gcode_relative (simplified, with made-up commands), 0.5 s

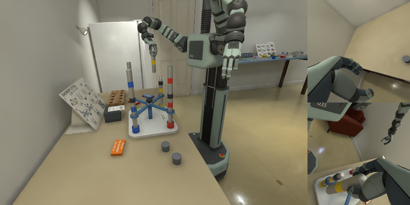R 404 -128 416, -1 -1 -100, -17 99 -1, 22, tips 12 22 104, 20 56 105, 5 56 105, -8 37 47. L 398 488 383, 0 0 -100, -76 -65 0, 45, tips 13 -10 104, 20 -69 105, 5 -68 105, -8 -33 55. Base. Camera 881 869 521, -39 -83 -40, -90 44 -5

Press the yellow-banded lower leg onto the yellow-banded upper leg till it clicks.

T1 G91 G1 X-9.0 Y72.6 Z3.5 A0.0 B0.4 C14.7 S6.7
T2 G91 G1 X0.1 Y1.3 Z-0.6 A-0.1 B0.0 C0.0 S45.3
